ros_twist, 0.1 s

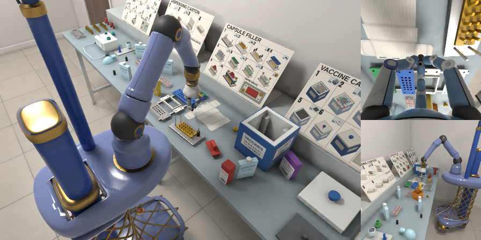R 488 158 69, 4 0 -100, -87 50 -3, 9, tips 0 -14 146, 10 6 145, -10 6 145. Base. Camera -159 -570 906, 44 57 -69, 79 -62 0

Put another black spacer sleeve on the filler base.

twist: {linear: {x: -0.078, y: -0.005, z: 0.191}, angular: {x: 0.00, y: -0.15, z: 0.18}}
gripper: {position: 0.000}
thumb: {thumb_x: 0.000, thumb_y: 0.000, thumb_z: 0.000}
index: {index_x: 0.000, index_y: 0.000, index_z: 0.000}
middle: {middle_x: 0.000, middle_y: 0.000, middle_z: 0.000}
cmd_vel: {linear: {x: 0.000, y: 0.000}, angular: {z: 0.00}}
